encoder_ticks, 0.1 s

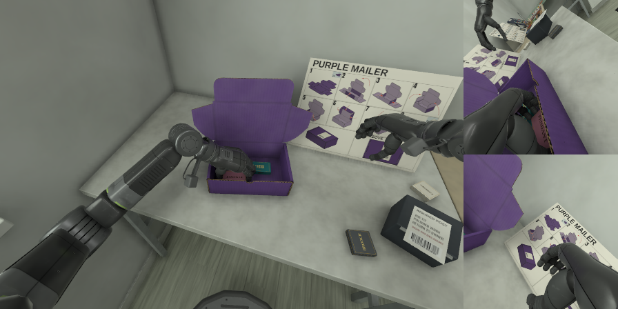R joints 89 82 -86 116 65 -41 30, 502 -340 160, 25 7 -97, 93 25 26, 51, tips 15 14 124, 21 80 126, 4 80 126, -13 80 122, -27 83 109. L joints 46 23 -45 96 68 -71 -45, 477 12 23, 18 -10 -98, -2 99 -10, 71, tips 13 1 124, 22 -85 125, 4 -86 125, -12 -79 122, -28 -82 109. Torso joints 257. Base. Head 3 44. Camera 108 2 544, 67 4 -74, 5 -100 -1
3056,2978,1066,3365,2790,1587,2391,51,15,14,124,21,80,126,4,80,126,-13,80,122,-27,83,109,2575,2311,1536,3140,2823,1237,1541,71,13,1,124,22,-85,125,4,-86,125,-12,-79,122,-28,-82,109,257,0,0,2048,2082,2549

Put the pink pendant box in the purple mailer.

3056,2978,1067,3364,2791,1587,2391,51,15,13,125,21,80,126,4,80,126,-13,81,122,-27,83,109,2574,2312,1537,3137,2826,1238,1538,73,13,2,124,22,-87,125,4,-88,125,-12,-81,122,-28,-84,109,257,0,0,2048,2082,2549
